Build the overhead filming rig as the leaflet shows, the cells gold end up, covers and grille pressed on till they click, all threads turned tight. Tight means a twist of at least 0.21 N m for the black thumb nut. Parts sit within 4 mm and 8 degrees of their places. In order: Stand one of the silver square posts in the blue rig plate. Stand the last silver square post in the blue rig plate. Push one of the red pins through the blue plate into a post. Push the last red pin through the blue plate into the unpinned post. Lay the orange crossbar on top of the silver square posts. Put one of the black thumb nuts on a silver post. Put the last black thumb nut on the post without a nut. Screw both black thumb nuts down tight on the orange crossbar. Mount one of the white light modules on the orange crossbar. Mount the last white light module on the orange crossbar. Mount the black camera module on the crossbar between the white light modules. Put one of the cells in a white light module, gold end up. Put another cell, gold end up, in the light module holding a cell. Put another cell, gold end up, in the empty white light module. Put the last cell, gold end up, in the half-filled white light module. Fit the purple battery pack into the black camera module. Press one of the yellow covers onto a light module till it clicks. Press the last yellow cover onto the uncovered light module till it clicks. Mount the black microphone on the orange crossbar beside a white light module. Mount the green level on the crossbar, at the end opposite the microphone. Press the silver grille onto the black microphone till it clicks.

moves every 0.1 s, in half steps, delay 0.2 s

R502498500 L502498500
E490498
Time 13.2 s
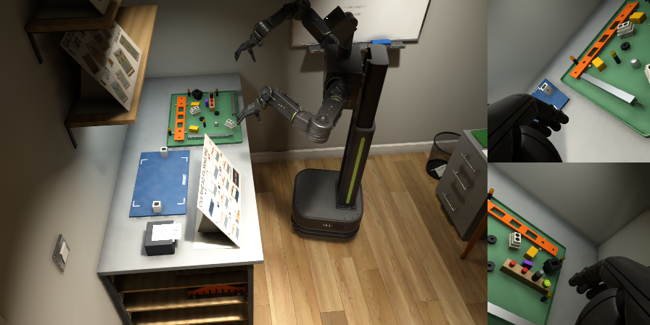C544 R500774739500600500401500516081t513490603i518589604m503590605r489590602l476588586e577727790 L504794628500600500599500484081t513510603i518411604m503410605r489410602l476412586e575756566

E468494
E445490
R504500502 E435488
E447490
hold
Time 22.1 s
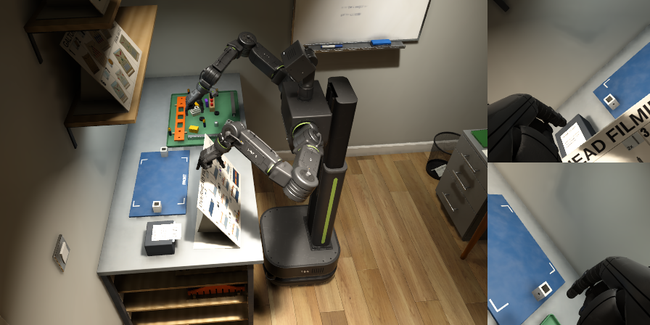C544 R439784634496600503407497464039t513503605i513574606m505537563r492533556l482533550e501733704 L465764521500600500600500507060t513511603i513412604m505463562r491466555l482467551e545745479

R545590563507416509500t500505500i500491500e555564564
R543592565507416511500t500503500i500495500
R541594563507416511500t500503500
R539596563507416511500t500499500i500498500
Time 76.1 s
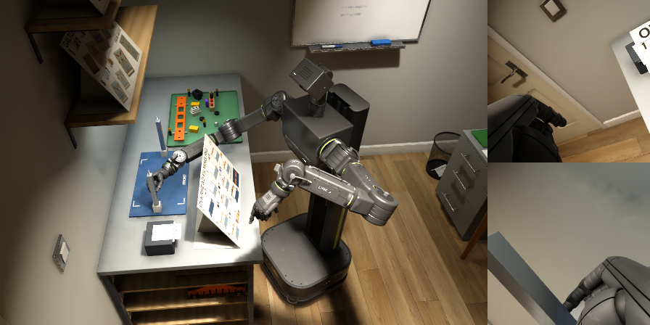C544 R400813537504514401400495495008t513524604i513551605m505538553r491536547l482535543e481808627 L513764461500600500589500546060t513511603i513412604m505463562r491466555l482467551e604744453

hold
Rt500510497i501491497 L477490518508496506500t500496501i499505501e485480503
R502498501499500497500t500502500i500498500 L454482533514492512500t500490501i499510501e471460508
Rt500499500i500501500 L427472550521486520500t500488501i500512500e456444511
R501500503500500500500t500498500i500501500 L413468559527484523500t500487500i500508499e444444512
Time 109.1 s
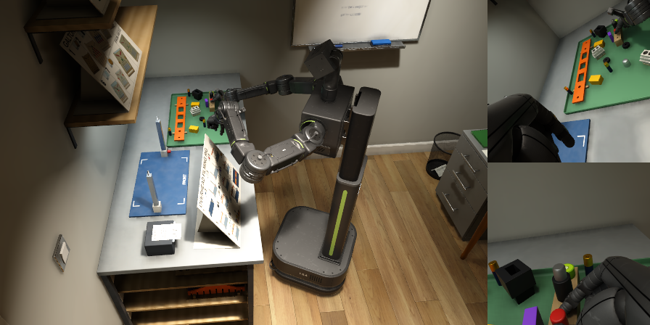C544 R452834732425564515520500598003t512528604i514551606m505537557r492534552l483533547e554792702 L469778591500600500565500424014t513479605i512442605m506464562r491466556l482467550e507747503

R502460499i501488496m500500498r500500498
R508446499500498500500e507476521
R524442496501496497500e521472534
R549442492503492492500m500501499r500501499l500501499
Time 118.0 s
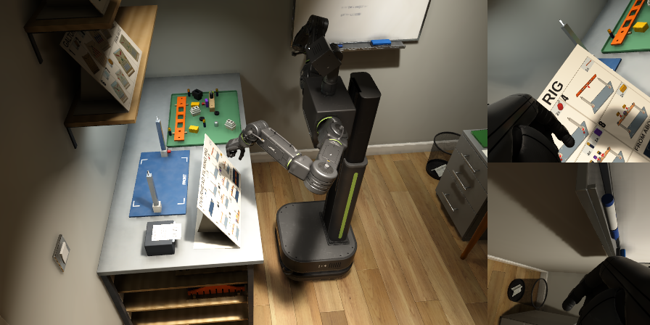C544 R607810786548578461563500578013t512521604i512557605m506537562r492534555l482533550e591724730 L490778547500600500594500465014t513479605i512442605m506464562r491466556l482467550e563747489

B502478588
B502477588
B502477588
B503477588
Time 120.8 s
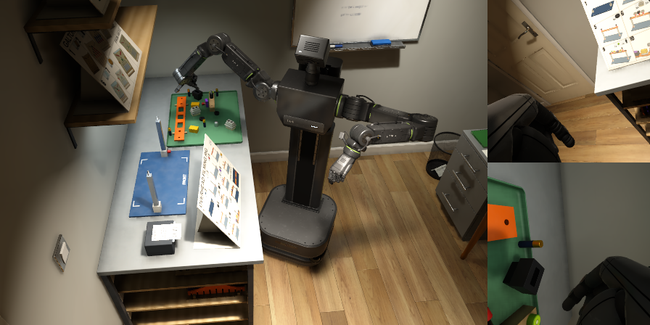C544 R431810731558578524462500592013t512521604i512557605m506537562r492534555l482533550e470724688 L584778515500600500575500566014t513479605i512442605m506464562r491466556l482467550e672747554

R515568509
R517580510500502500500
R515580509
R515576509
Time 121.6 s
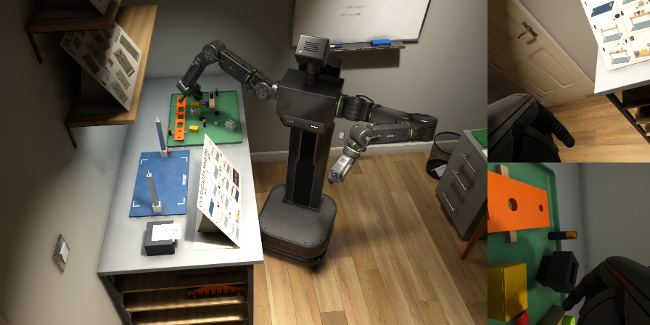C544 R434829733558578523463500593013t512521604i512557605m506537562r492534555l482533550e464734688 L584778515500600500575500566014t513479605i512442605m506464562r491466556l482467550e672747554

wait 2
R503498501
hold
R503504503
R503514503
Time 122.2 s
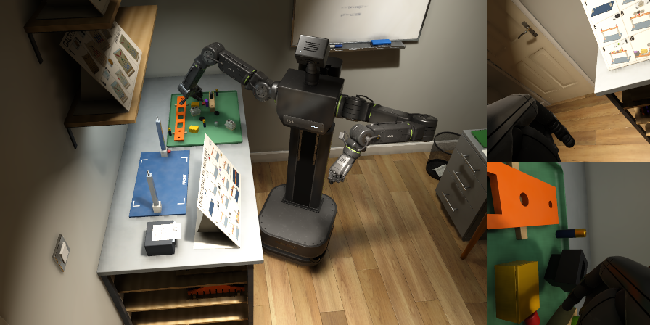C544 R434832733558578523463500593013t512521604i512557605m506537562r492534555l482533550e462737688 L584778515500600500575500566014t513479605i512442605m506464562r491466556l482467550e672747554

R506524504
R506530504
R508532503
R505532502499502503500
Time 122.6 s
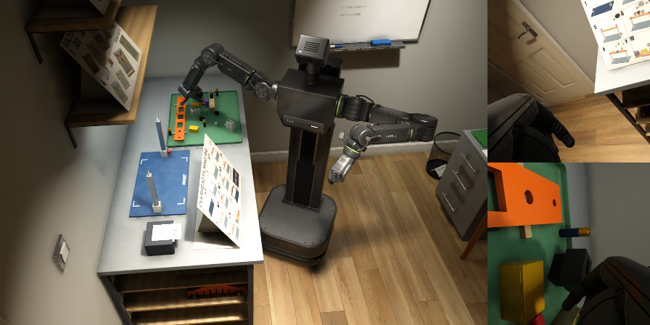C544 R435834733558578523463500593013t512521604i512557605m506537562r492534555l482533550e462738688 L584778515500600500575500566014t513479605i512442605m506464562r491466556l482467550e672747554

R505530502
R505524502
R505516502500500500500t500506500i500495500
R504510500
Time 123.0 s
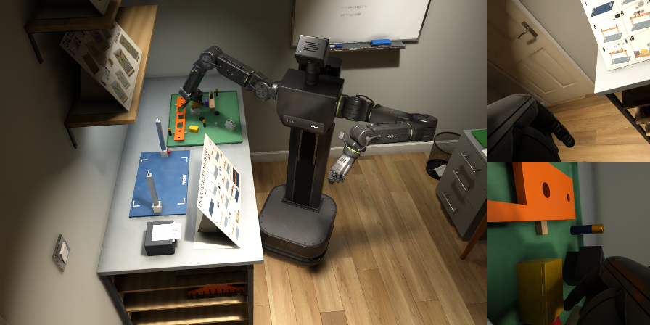C544 R435839734558579522464500593013t512521604i512557605m506537562r492534555l482533550e460742687 L584778515500600500575500566014t513479605i512442605m506464562r491466556l482467550e672747554

R503506501t500505500i500495500
Rt500504500i501495500
R503502501t500504500i501494500
Rt501503499i501496499
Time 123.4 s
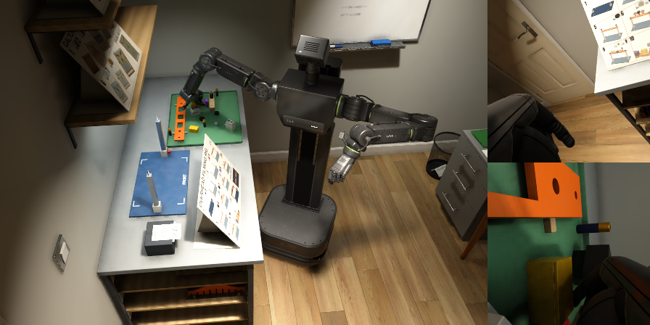C544 R436841734558579522464500593006t512526605i513553606m506537562r492534555l482533550e459743687 L584778515500600500575500566014t513479605i512442605m506464562r491466556l482467550e672747554

R503502501t501508497i501492497m500500498r500500498l500500499
Rt502511496i502489495m500500497l501500498
Rr500500497
Rt502511497i502489497m500500497l501500498
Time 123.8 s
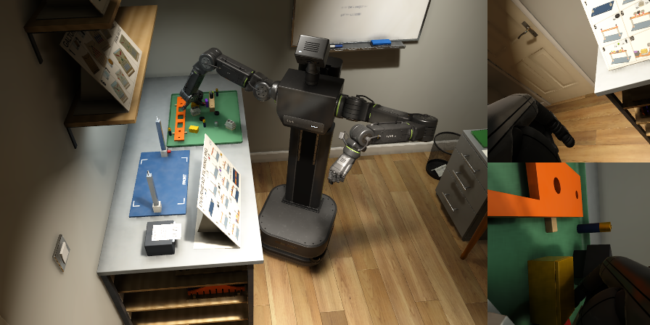C544 R436841734558579523464500593004t512527604i513551605m506537561r492534554l482533549e459744687 L584778515500600500575500566014t513479605i512442605m506464562r491466556l482467550e672747554

Rt501511497i501489497r500500498l500500498
Rm500500497r500500498l500500498
hold
R501496502t502511497m500500497r500500498l500500498
R501492502
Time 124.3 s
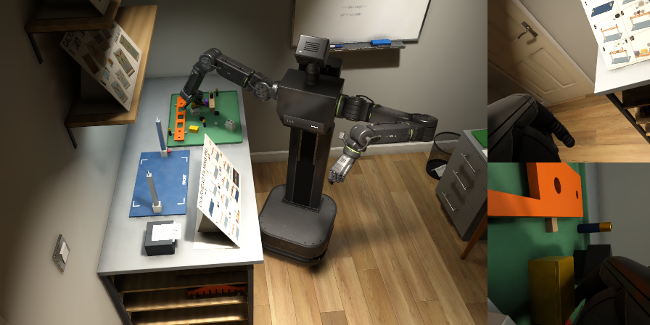C544 R436842734558579523464500593003t512528604i513551605m506537557r492534551l483533546e459744687 L584778515500600500575500566014t513479605i512442605m506464562r491466556l482467550e672747554

R499484503m500500498r500500498l500501498
R499476503
R498466501m500501498r499501498
R497458499
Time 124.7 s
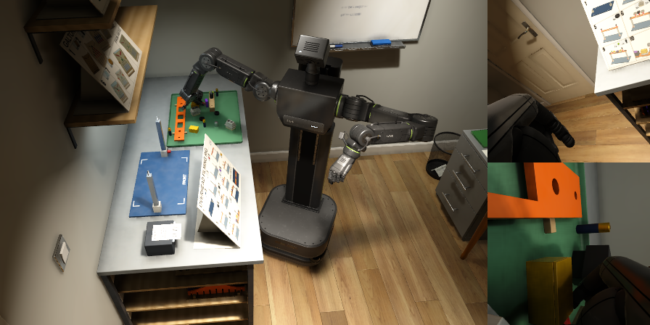C544 R436841734558579522464500593003t513528604i513551606m506537554r492534549l482533544e459743687 L584778515500600500575500566014t513479605i512442605m506464562r491466556l482467550e672747554

R495450498
R493442499
R493434499
R493428499
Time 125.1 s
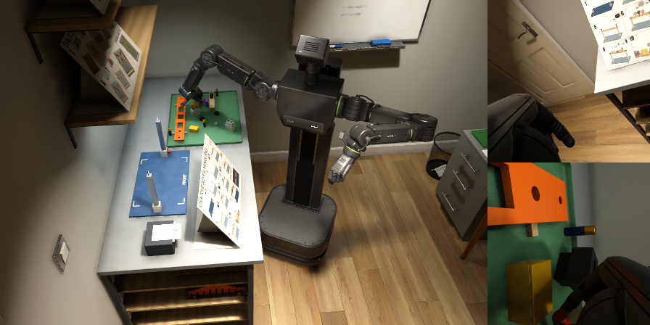C544 R435835734558579523463500593004t513528604i513551606m506538552r491535548l482534543e461739688 L584778515500600500575500566014t513479605i512442605m506464562r491466556l482467550e672747554

R492422497
R492420497
R492422497
R492430497
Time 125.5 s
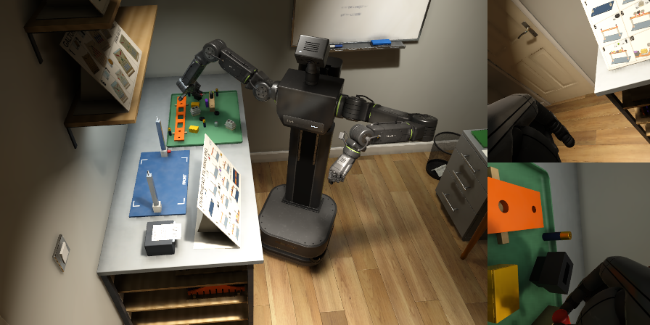C544 R433824733557579523463500593004t513528604i513551606m506538552r491535548l482534543e465732688 L584778515500600500575500566014t513479605i512442605m506464562r491466556l482467550e672747554

R495442498
R496456500
R498472501
hold
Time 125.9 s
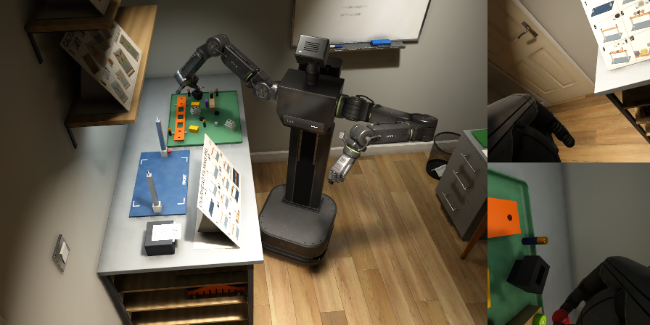C544 R432813733558579523463500593004t513528604i513551606m506538552r491535548l482534543e469725688 L584778515500600500575500566014t513479605i512442605m506464562r491466556l482467550e672747554

hold
hold
hold
R488496486495488498500
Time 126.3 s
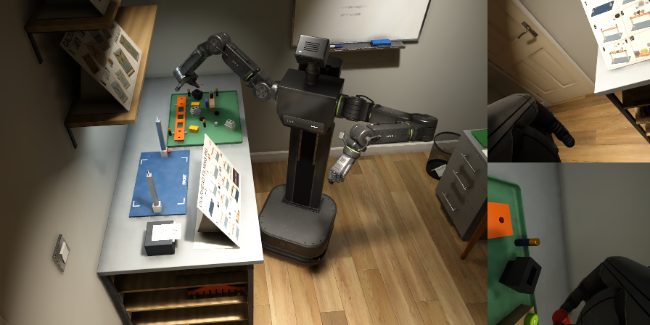C544 R431809732558579523463500593004t513528604i513551606m506538552r491535548l482534543e470723688 L584778515500600500575500566014t513479605i512442605m506464562r491466556l482467550e672747554

R474492468491472493500
R455488445485456489500
R443482431481444486500
R437478418477436486500
R434474410477430486500
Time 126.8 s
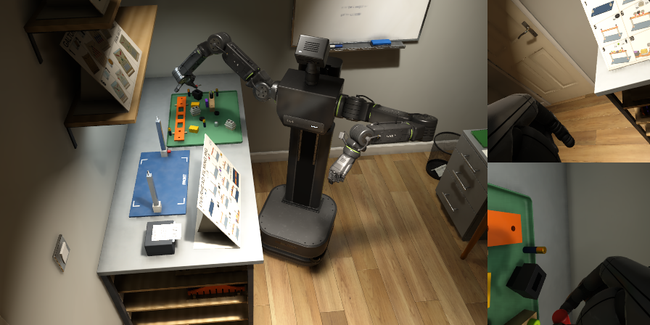C544 R428808729557578526453505588004t513528604i513551606m506538552r491535548l482534543e470722688 L584778515500600500575500566014t513479605i512442605m506464562r491466556l482467550e672747554

R437470407478428488500
R440466404480426489500
R444462402482424492500
R448458401482424494500
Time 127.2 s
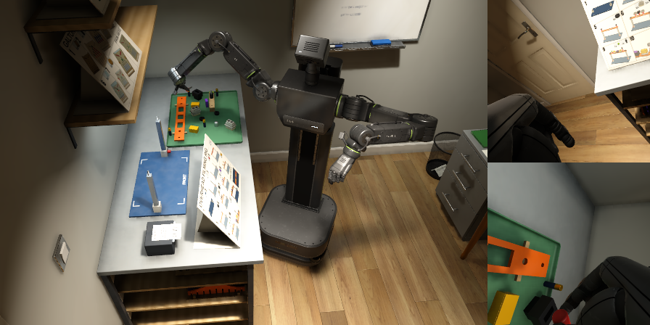C544 R417805715552577537426519564004t513528604i513551606m506538552r491535548l482534543e472720688 L584778515500600500575500566014t513479605i512442605m506464562r491466556l482467550e672747554

R454456400483424496500
R458452400486422497500
R465448400487422499500
R469446400488422503500
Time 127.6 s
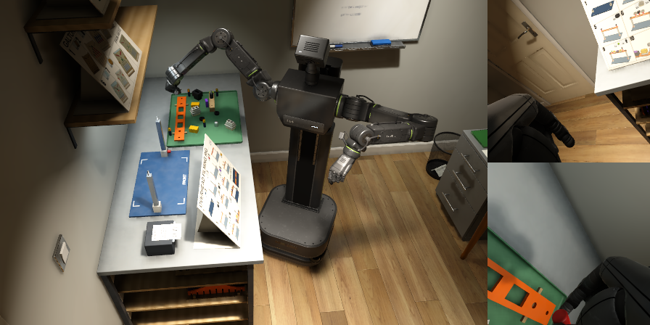C544 R408799700538579548408527527004t513528604i513551606m506538552r491535548l482534543e475718689 L584778515500600500575500566014t513479605i512442605m506464562r491466556l482467550e672747554

R472442401489422505500
R476442402490422508500
R481440404493422509500
R488438403492424512500
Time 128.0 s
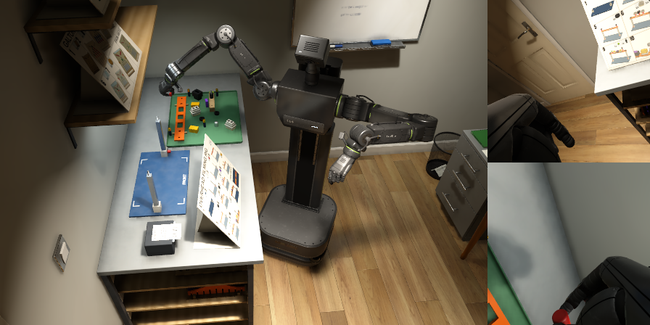C544 R401791684515582555405528485004t513528604i513551606m506538552r491535547l482534543e479717692 L584778515500600500575500566014t513479605i512442605m506464562r491466556l482467550e672747554

R492436404494424516500e518524538
R497434406494424518500e512540545
R501436409496428521500e510542544
R504438416496432521500e506538536
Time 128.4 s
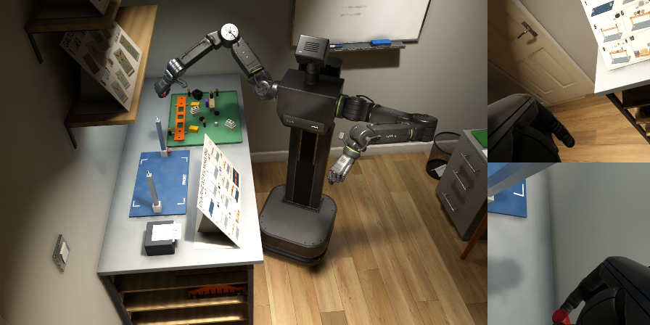C544 R398782668487584553418522446004t513528604i513551606m506538552r491535547l482534543e482718696 L584778515500600500575500566014t513479605i512442605m506464562r491466556l482467550e672747554

R506444426496440521500e504530526
R508452436497448519500
R510462446498458516500
R508468458497466514500
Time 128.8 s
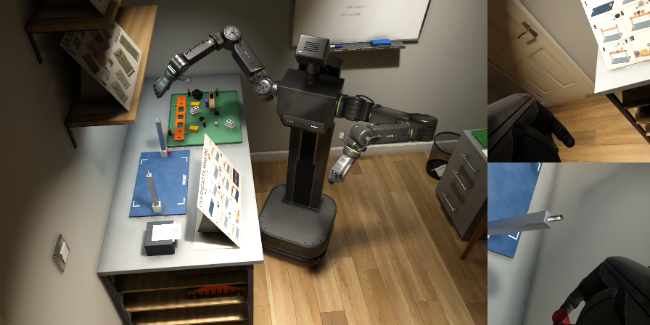C544 R397772654460582541443513419004t513528604i513551606m506538552r491535547l482534543e483724702 L584778515500600500575500566014t513479605i512442605m506464562r491466556l482467550e672747554

R506478474
R504488488498488505500
hold
hold
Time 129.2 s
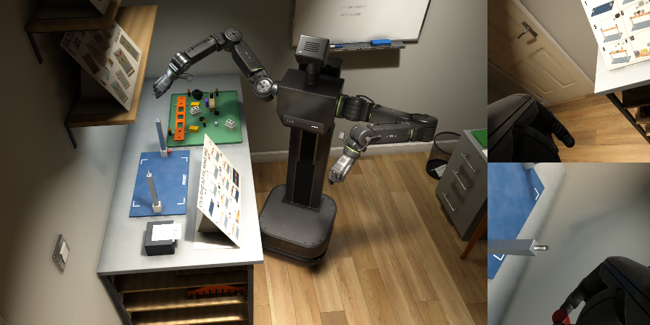C544 R397766646446578531460508409004t513528604i513551606m506538552r491535547l482534543e483727704 L584778515500600500575500566014t513479605i512442605m506464562r491466556l482467550e672747554

hold
hold
B500499504
B499497515
B498495530
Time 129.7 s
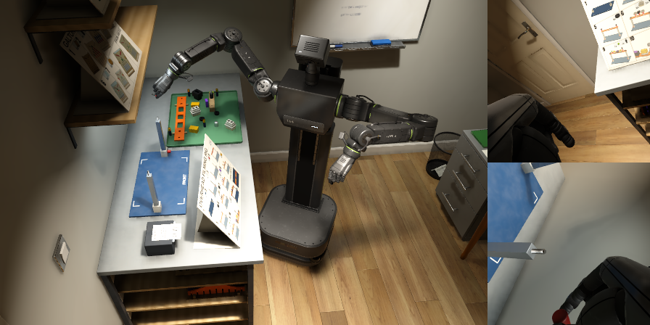C544 R397766645445578529461507408004t513528604i513551606m506538552r491535547l482534543e483727704 L584778515500600500575500566014t513479605i512442605m506464562r491466556l482467550e672747554

B497492545
B496489558
B496487568
B496486573
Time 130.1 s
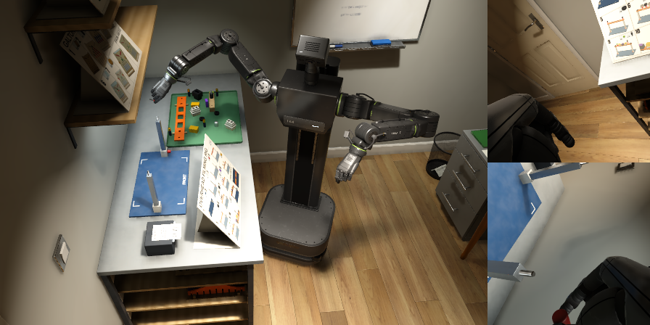C544 R396766632443578525469507405004t513528604i513551606m506538552r491535547l482534543e477727698 L593778517500600500570500571014t513479605i512442605m506464562r491466556l482467550e678747563

B496486573
B496487569
B496489562
B497491552
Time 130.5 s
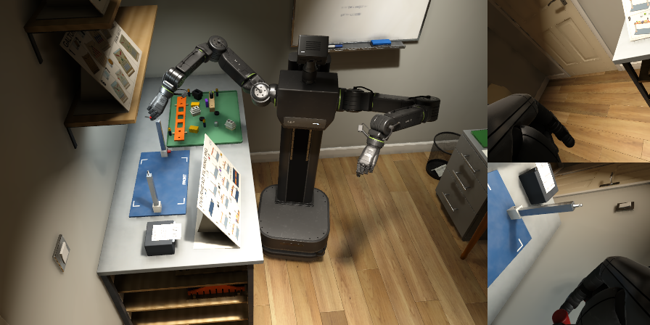C544 R398766599439578513489507401004t513528604i513551606m506538552r491535547l482534543e464727680 L614778526500600500554500584014t513479605i512442605m506464562r491466556l482467550e687747588

B498493539
B499495522
hold
hold
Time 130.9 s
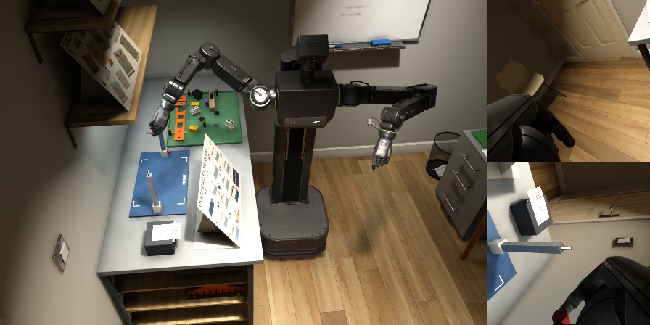C544 R404766574438578503504507400004t513528604i513551606m506538552r491535547l482534543e457727664 L628778536500600500541500591014t513479605i512442605m506464562r491466556l482467550e691747609

hold
hold
R502500502 L502502502
R500512502e500512500 L500512502e500514500
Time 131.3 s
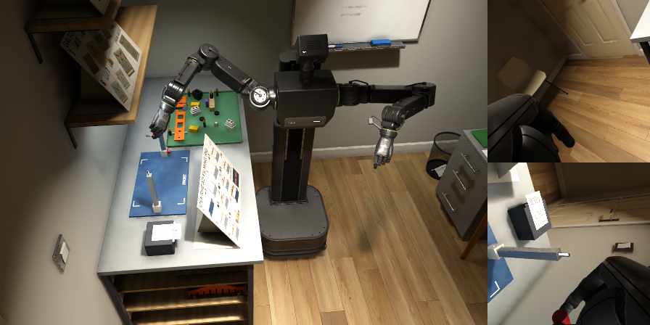C544 R404766572438578502505507400004t513528604i513551606m506538552r491535547l482534543e456727663 L629778537500600500539500592014t513479605i512442605m506464562r491466556l482467550e691747610

R500528502e500530500 L500528502e500530500
R502546502e500546500 L500546502e500546500
R502562502e500556500 L502562502e502558502
R502568502e500560500 L502568502e502562502
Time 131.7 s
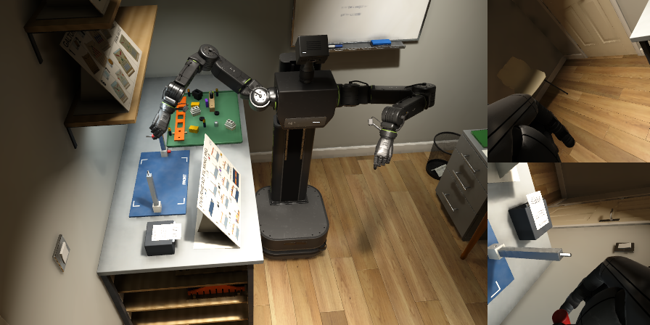C544 R404768572438578502505507400004t513528604i513551606m506538552r491535547l482534543e456729663 L629779537500600500539500592014t513479605i512442605m506464562r491466556l482467550e691749610

R500568504e500562500 L502568504e502564502
R500562504e500562500 L500564502e500562500
R500558502e500562500 L500560502e500562500
R502558502e500562500 L500560502e500562500
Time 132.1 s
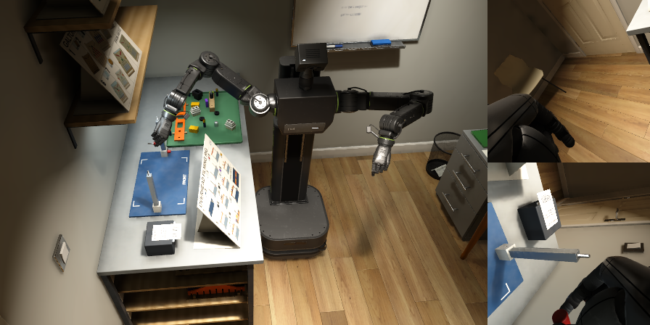C544 R404778572438578502505507400004t513528604i513551606m506538552r491535547l482534543e456738663 L629790537500600500539500592014t513479605i512442605m506464562r491466556l482467550e692758610

R502560502e500562500 L502560502e500562500
R502556502e500560500 L502556502e500560500
R502544502e500556500 L502544502e500554500
Re500538500
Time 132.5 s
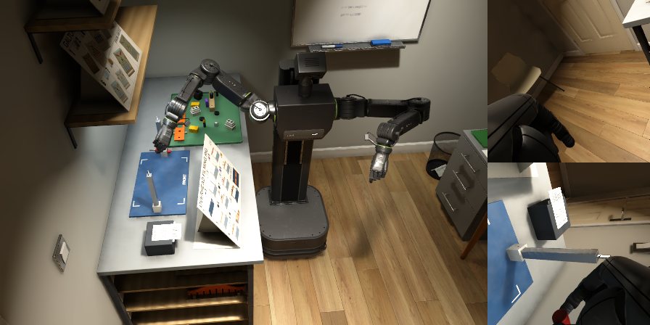C544 R404788572438578502505507400004t513528604i513551606m506538552r491535547l482534543e456748663 L629800537500600500539500592014t513479605i512442605m506464562r491466556l482467550e692768610

hold
hold
hold
hold
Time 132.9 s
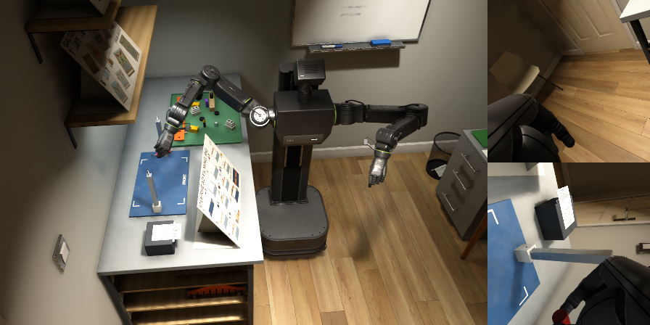C544 R404793572438578502505507400004t513528604i513551606m506538552r491535547l482534543e456755663 L629805536500600500539500592014t513479605i512442605m506464562r491466556l482467550e691775610

R498524500
R496550498t500510497i502488496r500501499l500501499
R494576496
R494592492500502500500
R495600486
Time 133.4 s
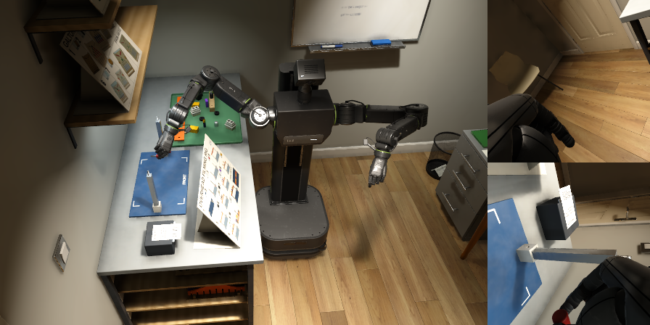C544 R404796572438578502505507400004t513528604i513551606m506538552r491535547l482534543e455755663 L629805537500600500539500592014t513479605i512442605m506464562r491466556l482467550e691775610

R499602480
R504596466
R511590455
R517580441
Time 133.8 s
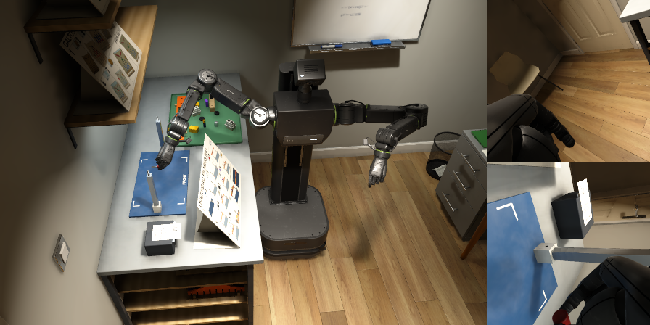C544 R403812570438578503504507400004t512528604i513551606m506538552r491535547l482535543e452758660 L629805537500600500539500592014t513479605i512442605m506464562r491466556l482467550e691775610

R522570429
R524558425
R524548427t502511497r500501500
R521538439
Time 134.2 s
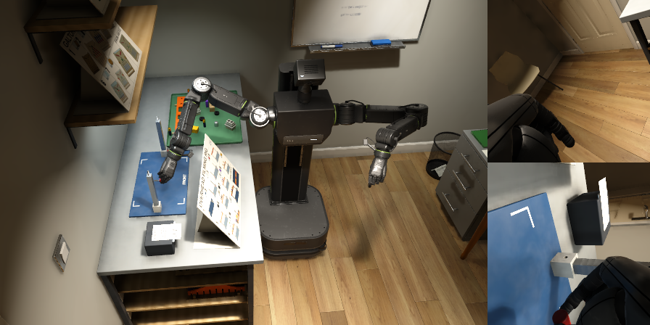C544 R405825561438578503504507400004t512528604i513551606m506538552r491535547l482535543e446764651 L629805537500600500539500592014t513479605i512442605m506464562r491466556l482467550e691775610

R519528453
R512516473
R507506486
hold
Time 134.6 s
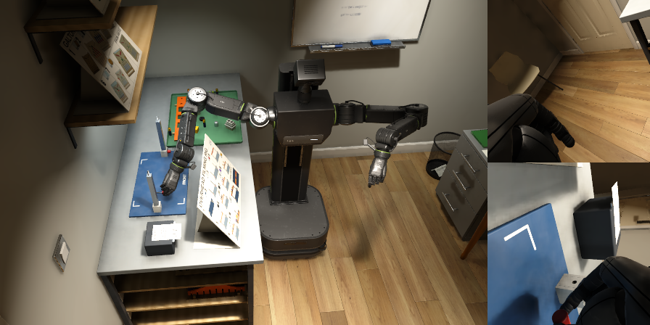C544 R408833551438578503504507400004t513528605i513551606m506538552r492536547l482535543e442772642 L629805536500600500539500592014t513479605i512442605m506464562r491466556l482467550e691775610

hold
hold
R513502491
R523504479498502500500
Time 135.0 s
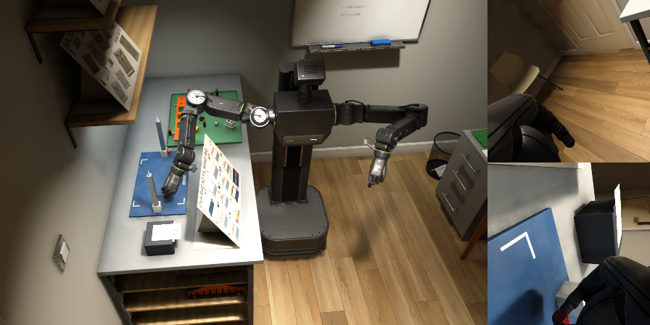C544 R409833549438578503504507400004t513528605i513551606m506538552r492536547l482535543e441773641 L629805537500600500539500592014t513479605i512442605m506464562r491466556l482467550e691775610

R532506468
R532508462
R528506455500502498500
R521506453
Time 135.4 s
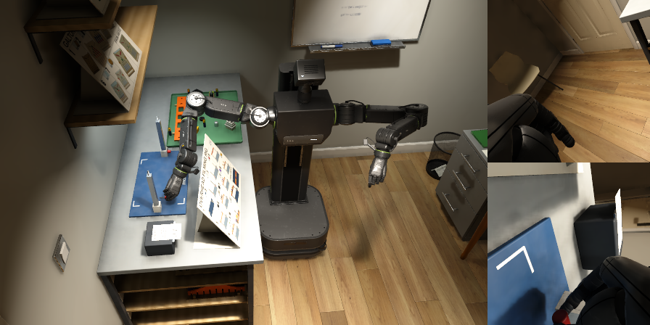C544 R412834545438578503503507400004t513528605i513551606m506538552r492536547l482535543e441775639 L629805537500600500539500592014t513479605i512442605m506464562r491466556l482467550e691775610

R513504455
R508502462
R503500476
R503498488
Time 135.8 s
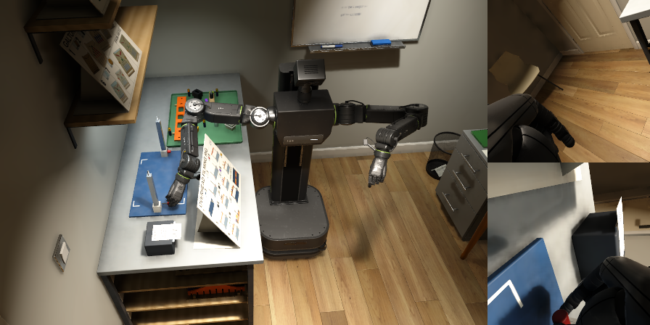C544 R415836538439579504503507400004t513528605i513551606m506538552r492536547l482535543e439780632 L629805537500600500539500592014t513479605i512442605m506464562r491466556l482467550e691775610

hold
hold
hold
hold
hold
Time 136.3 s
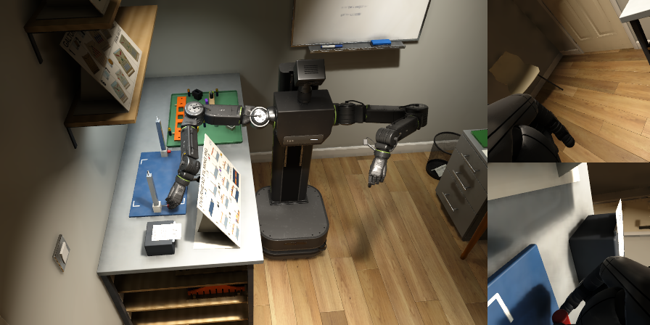C544 R415836535439579504503507400004t513528605i513551606m506538552r492536547l482535543e439782630 L629805537500600500539500592014t513479605i512442605m506464562r491466556l482467550e691775610

hold
R500496500
hold
hold
R502498502
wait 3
R500500504
hold
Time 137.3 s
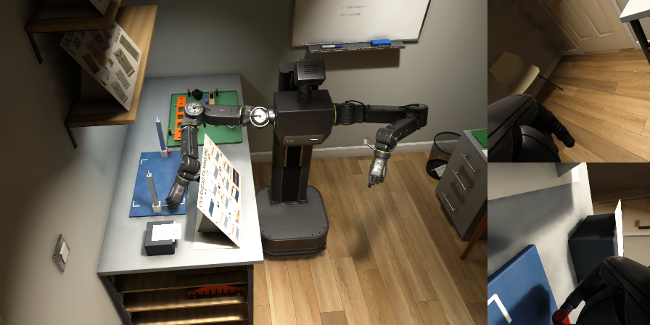C544 R415835535439579504503507400004t513528605i513551606m506538552r492536547l482535543e439782629 L629805537500600500539500592014t513479605i512442605m506464562r491466556l482467550e691775610

R498500504
R496498502
R496498502
R496498502
R494498502
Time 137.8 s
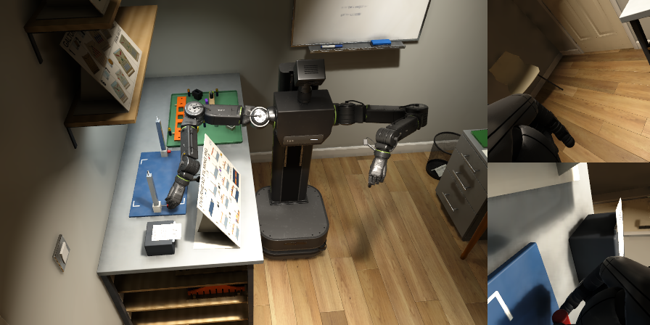C544 R414836535439579504503507400004t513528605i513551606m506538552r492536547l482535543e439782630 L629805537500600500539500592014t513479605i512442605m506464562r491466556l482467550e691775610

R492498502
R492498502
hold
hold
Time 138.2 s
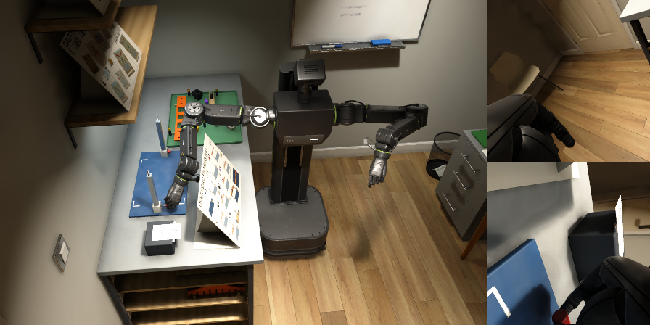C544 R413836535439579504503507400004t513528605i513551606m506538552r492536547l482535543e439782630 L629805537500600500539500592014t513479605i512442605m506464562r491466556l482467550e691775610

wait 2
R498498502
R494498502500498498500
R490498499
R486498499
